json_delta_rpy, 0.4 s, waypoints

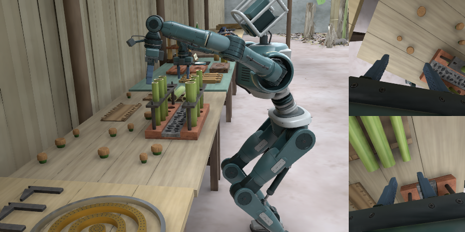R 396 -438 912, 4 5 -100, -95 33 -2, 45. L 585 379 1075, 18 -2 -98, 3 -100 2, 77. Base. Camera 546 1765 1350, -4 -95 -30, -100 5 -5

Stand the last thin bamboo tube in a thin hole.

{"right": {"position": {"x": -7.3, "y": -26.8, "z": -108.3}, "rotation": {"roll": -17.2, "pitch": 7.0, "yaw": 0.5}}, "left": {"position": {"x": 0.0, "y": 0.2, "z": 0.2}}}
